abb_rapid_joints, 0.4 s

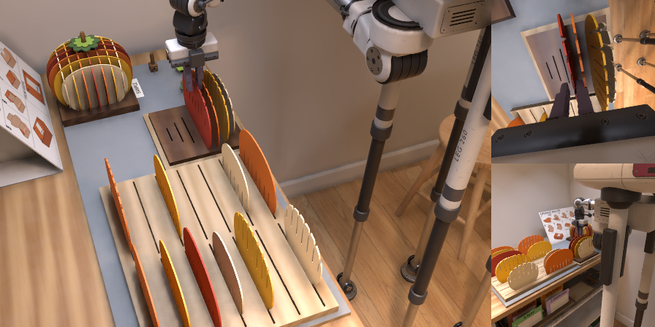R joints 88 98 -82 113 -80 95 -64, 627 -226 168, 0 0 -100, -100 -1 0, 13. Torso joints 681. Base. Camera 926 901 1016, -26 -68 -69, -94 35 1
MoveAbsJ [87.6,97.8,-81.5,113.0,-79.6,94.5,-64.2], vmax, fine, tool0;
g_MoveTo 13.2;
Set_torso [681.4];
Set_base [0.0,0.0,0.0];

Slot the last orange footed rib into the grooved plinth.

MoveAbsJ [82.3,102.2,-77.3,108.3,-74.4,97.8,-62.2], vmax, fine, tool0;
g_MoveTo 16.2;
